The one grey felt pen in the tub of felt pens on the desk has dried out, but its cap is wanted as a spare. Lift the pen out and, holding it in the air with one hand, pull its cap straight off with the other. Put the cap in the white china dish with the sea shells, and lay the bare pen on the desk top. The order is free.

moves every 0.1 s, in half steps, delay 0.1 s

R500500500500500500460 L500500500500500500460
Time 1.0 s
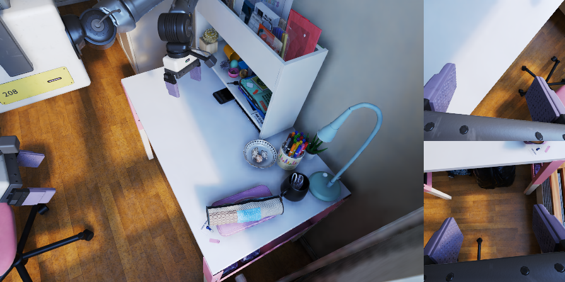C555 R409634317556576533555496416094e316643288 L482644402511598483440493420094e485594491

R502498501500500500460 L503502486500500500460
R504494502500500500460 L505504462499498497460
R508490502500500500460 L507508441498498495500
R509490500500500500460 L506510432498498495460
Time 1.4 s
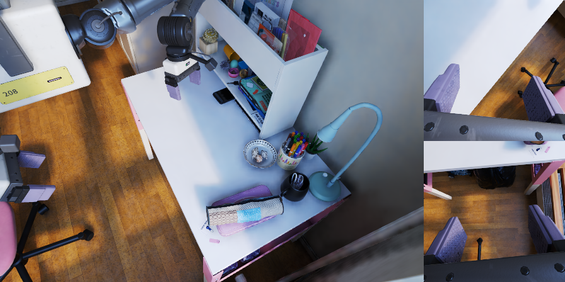C555 R410633317556576533555496416079e316643288 L482645397512598483441493420081e489598487

R508490502500500500460 L509510431497498496460
R509488504500500500464 L509512422498496495460e549650377
R513484506 L510512407497496492460e535620364
R518478504 L510512393497496492465e526572370
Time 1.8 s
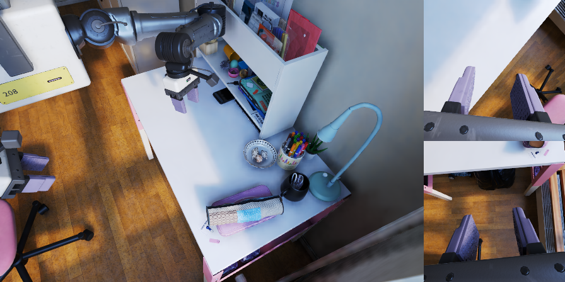C555 R412631318556576534555496416043e319641288 L484647382515597482442494419045e502626467

R522474506 L512514393497496492500e516530385
R522474509 L512514393497496492500e512504397
R522474509 L511514394497498492500e508490406
R522472506 L513514395495498491500e502492410
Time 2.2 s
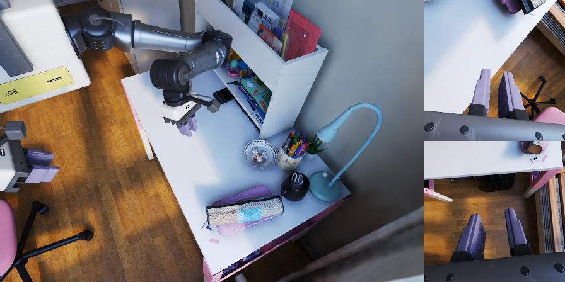C555 R416625319556576533555496416029e324637288 L486650359521596481444495417015e506635441

R522472506 L513514395495496491500e494504408
R522472509 L513514395497496492500e488510405
R523474507 L511514394496496494500
R523474507 L514514393495496493500
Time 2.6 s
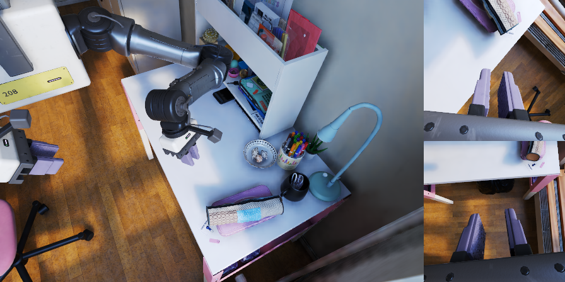C555 R421620321556576534555496416029e330633288 L489652337527594480446497416015e505635421

R522474506 L514514393495496491500
R519476507 L513516395495498491500
R515480505 L513516395495498491500
R513482506 L515514396495496491500
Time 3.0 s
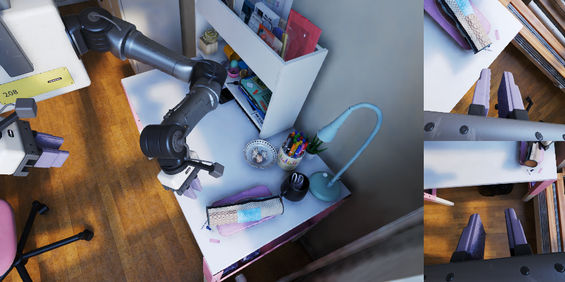C555 R425614322556576533555496416029e335629289 L491655315533592478448498415015e499637402

R512484503 L515514396496496494500
R510488503 L513512410496498494500
R507492504 L511510432496498494500
R505496503 L508506461
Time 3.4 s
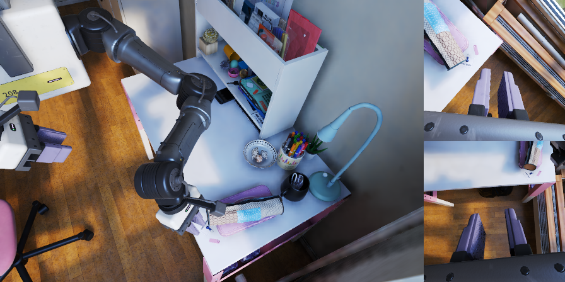C555 R427611323556576533555496416029e338626289 L493658295537590477450499413015e491636385

hold
hold
hold
hold
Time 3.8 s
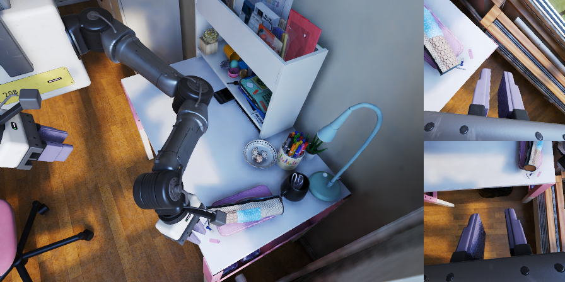C555 R428611323556576533555496416029e339625289 L494658292539589477451499413015e488635381

hold
B500500501
B500500510
B500500524
B500500540
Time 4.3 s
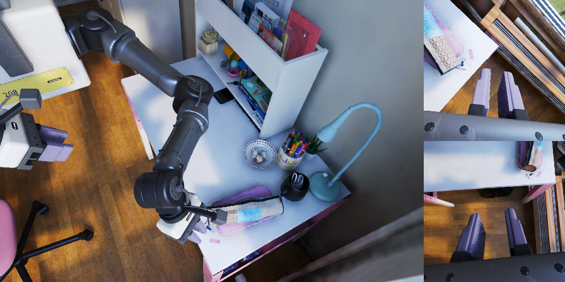C555 R428611324556576534555496417029e340625289 L495658293539589477451498413015e489635383

L504500502 B500499554
R501500503 B500499565
B500499572
B500500573
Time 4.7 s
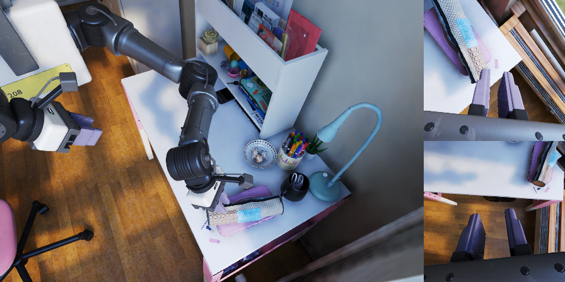C555 R441611335550576542567496426029e359625288 L511658314542589483465499407015e492635402

B500500571
L500500500 B500500565
B500499554
B500499541
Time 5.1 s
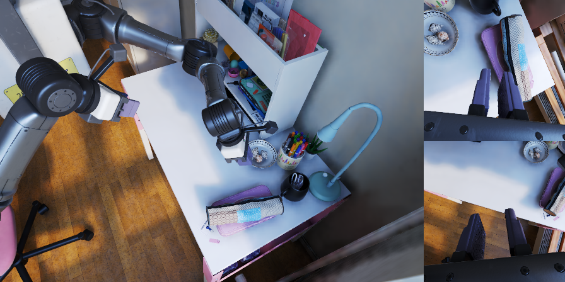C555 R457611356540576552582496443029e389625292 L530658352545589492486498401015e491635435

B499500525
hold
hold
hold
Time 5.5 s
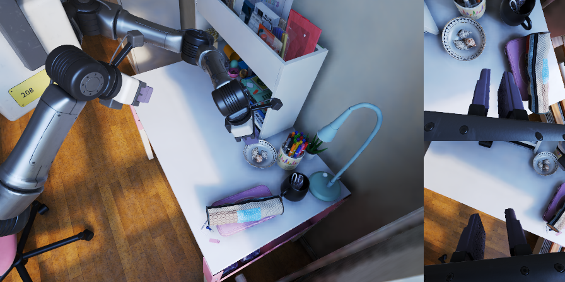C555 R460611363536576554585496448029e395625294 L533658363545589495493498400015e490635441

hold
hold
hold
hold
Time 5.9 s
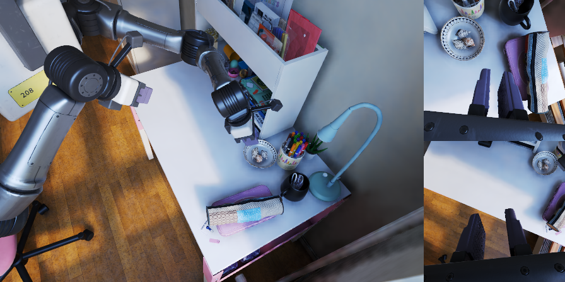C555 R460611362536576554585496448029e394625293 L533658362545589495492499400015e490635441

hold
hold
hold
hold
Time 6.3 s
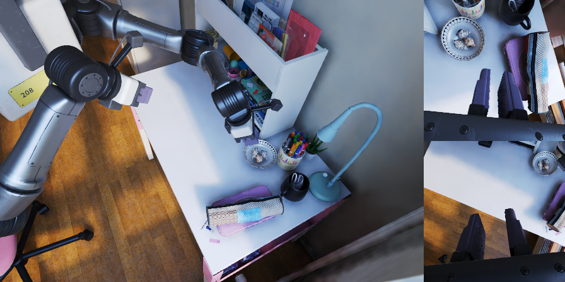C555 R460611362536576554585496448029e394625293 L533658362545589495492499400015e490635441

hold
hold
L517506511501500498500
L537514520500498496500
L559522533501496494500
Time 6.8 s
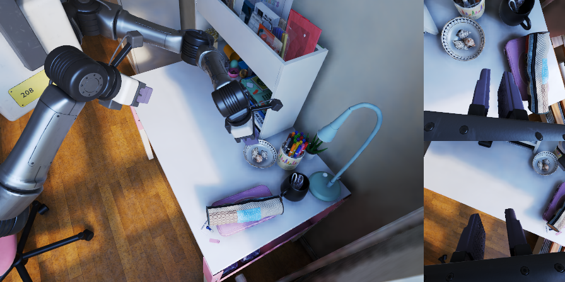C555 R460611362536576554585496448029e394625294 L534659362545589495492499400015e490635441

L572528540500496491500
L580530546501496489500
L582530547501496489500
L580528546501496489500
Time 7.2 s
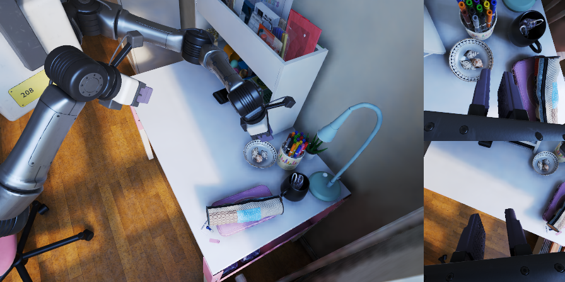C555 R460611362536576554585496448029e395625294 L549664370550586497495499400015e490636445

L577528542501496489500
L559522533500496491500
L542516523499498493500
L521508512
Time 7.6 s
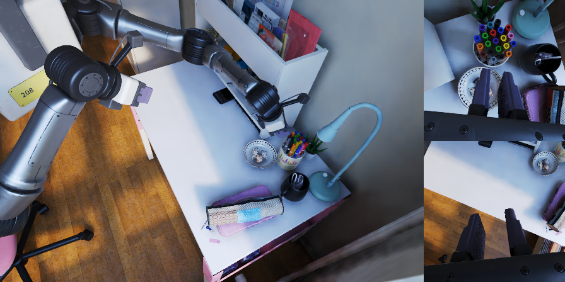C555 R460611362536576554585496448029e395625293 L564670379556583499498500400015e490637445

hold
hold
hold
L500518496500498500500
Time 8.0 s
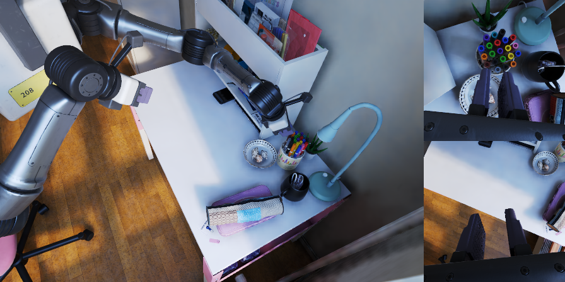C555 R460611362536576554585496448029e395625293 L567671380557582499498500400015e490638446

L497536492
L494548490
L495546491500498500500
L501538494
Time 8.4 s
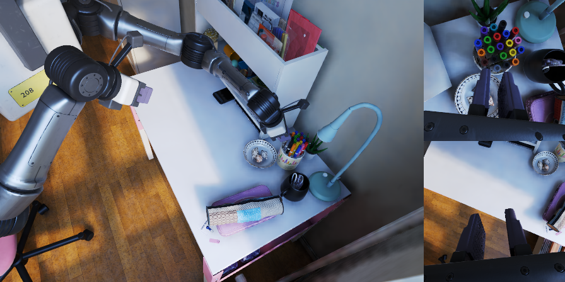C555 R460611362536576554585496448029e395625293 L566678379557582499499500400015e489640444

L505526498
L509516500
L509514500
L507510499
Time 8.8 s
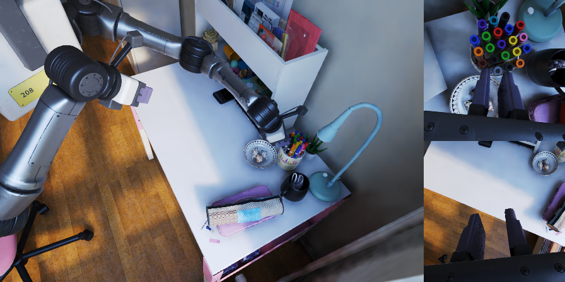C555 R460611362536576554585496448029e395625293 L567684379557582500500500400015e488643442

hold
hold
hold
L499500502500500500486
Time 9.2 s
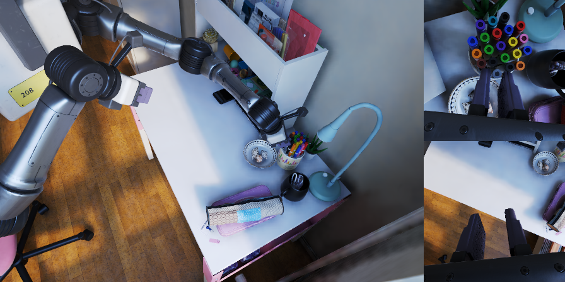C555 R460611362536576554585496448029e395625293 L568685378557582500500500400015e488643440

hold
L500500500
hold
hold
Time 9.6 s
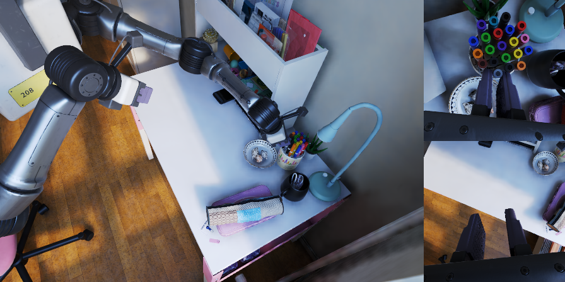C555 R460611362536576554585496448029e395625293 L568685379557582500500500400010e488643441

hold
hold
hold
L500474500
L500448500
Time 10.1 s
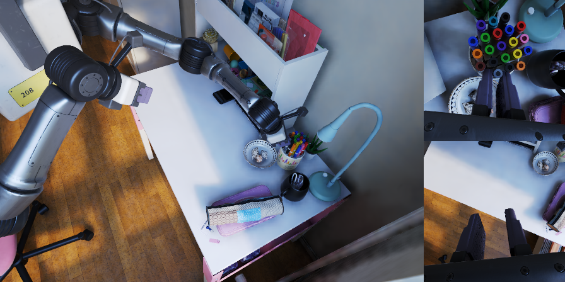C555 R460611362536576554585496448029e395625293 L568685378557582500500500400010e488643441

L502424501
L500416500
L498410499
L492416498
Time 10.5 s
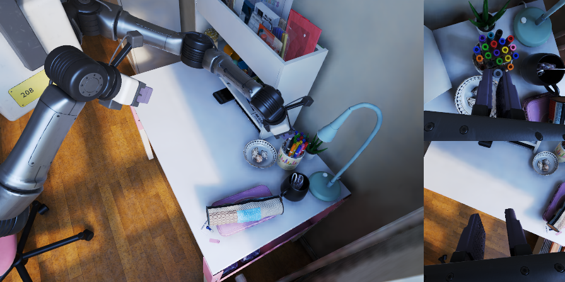C555 R460611362536576554585496448029e395625293 L568671379557582500500500400010e490637442

L459434498496500505500
R502504501 L421458497491502509500e506496556
R511524501508502497500 L396482498483504516500e505510567
R522548500516506494500 L388494497477506524500
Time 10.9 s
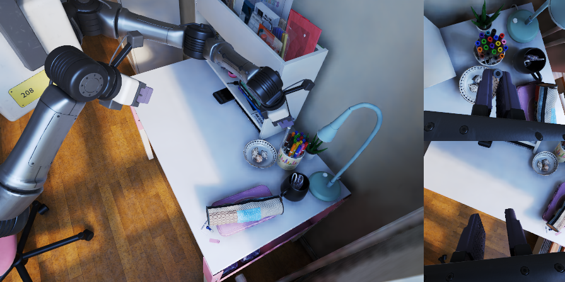C555 R460611362536576554585496448029e395626294 L560656378555583497499496400010e491633448

R536574495524510492500 L387498494473508529500
R543590494528512489500 L388498492471508528500
R547602494530512488500 L388500492471506528500
R549602495533512487500 L385500493471506528500
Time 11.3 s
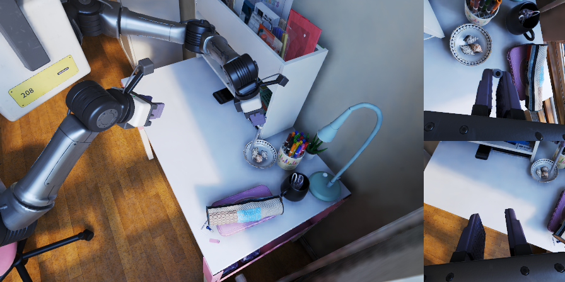C555 R467625361544564563582500442029e391641294 L537655377540589478497478403010e491638460

R550600493533512487500 L387498494470508530500
R547598494530512488500 L387496494470508530500
R547590500528512489500 L390496493471506528500
R546580507522510491500 L394496493472506526500
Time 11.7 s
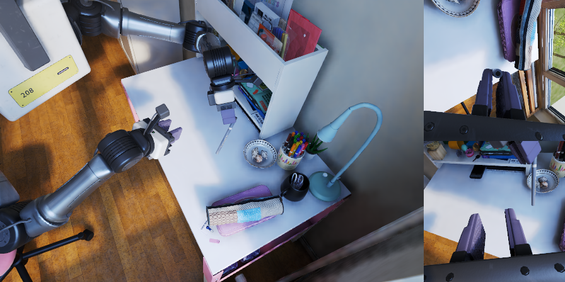C555 R477646360554545571577507437029e385662299 L513654376521588458498458409010e489644469

R542558518514506494500 L411496495478506523500
R539536530508504497500 L436498495483504516500
R536522535 L466500497490502511500
R530516535 L489500499496502505500
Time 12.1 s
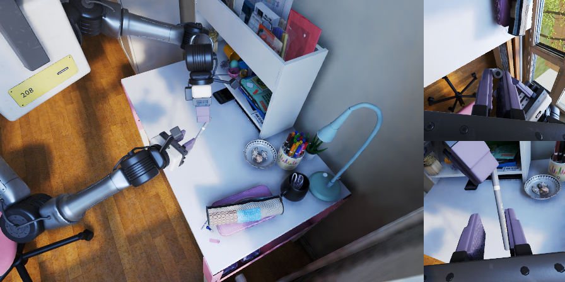C555 R486659364560533573574511434029e385672308 L495653375506583444503444417010e486649475

R516508521
R505502507
hold
hold
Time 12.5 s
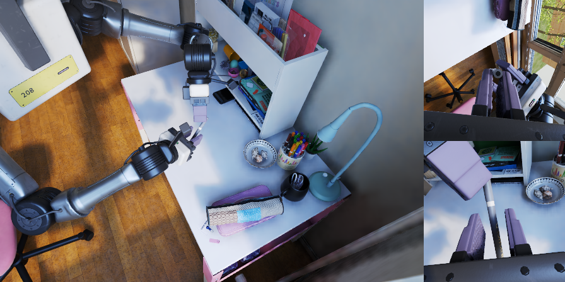C555 R490661368560533573574512434029e388673312 L494653375504582442503442418010e486650476

R500498500500500500470
hold
hold
hold
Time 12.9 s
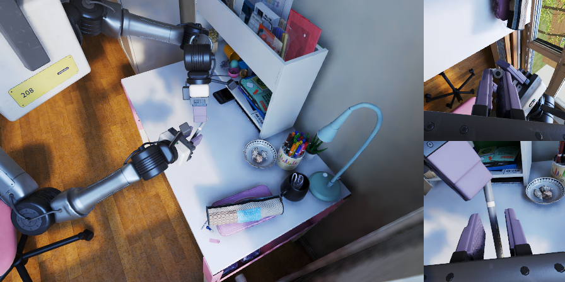C555 R490661368560533573574512434029e388673312 L494653375504582442503442418010e486650476

hold
hold
hold
hold
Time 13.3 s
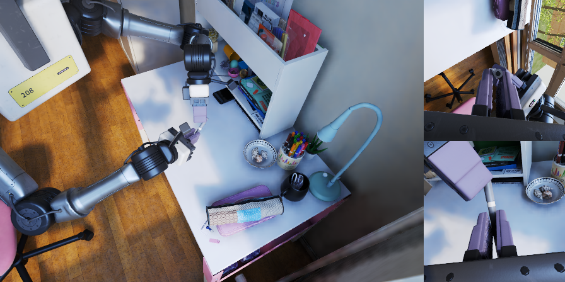C555 R490661368560533573574512434009e388673312 L494653375504582442503442418010e486650475

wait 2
R498502499 L502498501
R496504498 L504494502
R495506496 L506492505
R492510494 L511488510
R492510494 L511486510
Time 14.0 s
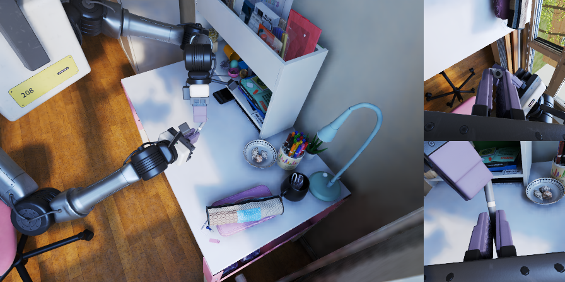C555 R490662368560533573574512434008e387673311 L494652376504582442503442418010e486649476

R494508495 L511486510
R493510492 L513486511
R493510492 L512486512
L507490508
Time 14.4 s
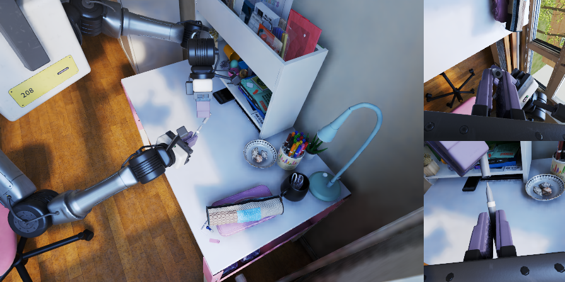C555 R488664367560533573574511434008e386674310 L496650377504582442503442418010e486648477

R498502499
hold
hold
R497514514494500504500 L513518500506500496500
R495530529487500509500 L530540503513498491500
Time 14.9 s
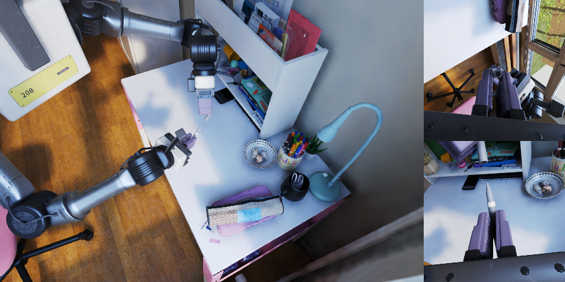C555 R488664366560533573574512434008e385675310 L497648378504582442503442418010e486647478

R493548546480502515500 L546560507519498485500
R491560556476504517500e516500521 L556572507525498481500
R489568564472504520500e522502528 L563580508528498480500
R489570564472504522500 L564582509528498478500
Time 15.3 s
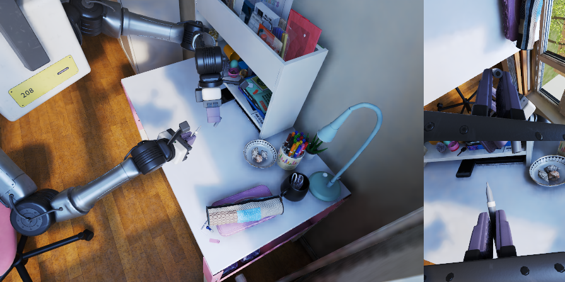C555 R486674374557547567572509431008e387674312 L506660379513588453499453412010e486648476

R490570562472504522500 L564582509528498478500
R489568564472504520500 L565582507528498478500
R488568565472502520500 L565582507528498478500
R488568565472502522500 L563582508528498478500
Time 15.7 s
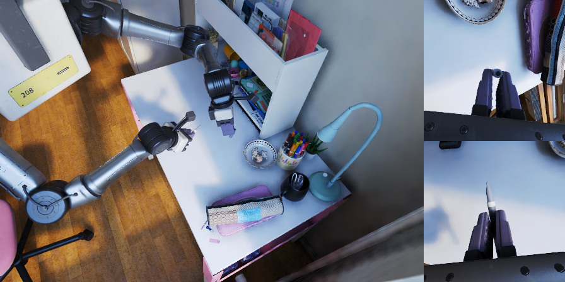C555 R484688388550568554569506428008e393674320 L520677381526592472495473404010e486650471

R489568564472504522500 L561578507526498479500
R490564562472504520500 L559574507526498479500
R492552549480502515500 L547560505521498484500
R492534534486502511500 L532542502515498487500
